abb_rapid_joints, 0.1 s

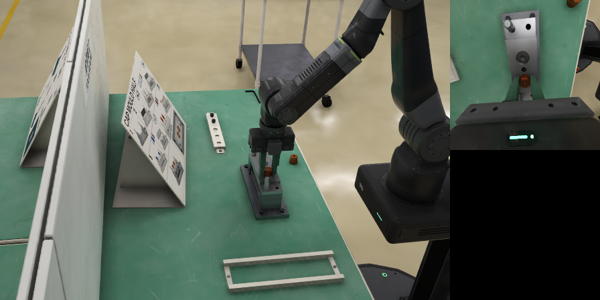R joints -2 32 104 0 44 92, 463 -54 96, 0 0 -100, -100 1 0, 22. Torso joints 444. Base. Camera 797 1026 917, -16 -81 -56, -99 17 4
MoveAbsJ [-1.6,32.3,103.9,-0.2,43.8,92.1], vmax, fine, tool0;
g_MoveTo 21.8;
Set_torso [443.8];
Set_base [0.0,0.0,0.0];

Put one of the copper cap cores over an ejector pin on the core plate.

MoveAbsJ [-1.7,32.2,103.9,-0.2,43.8,92.2], vmax, fine, tool0;
g_MoveTo 32.8;
Set_base [0.0,-0.1,0.0];
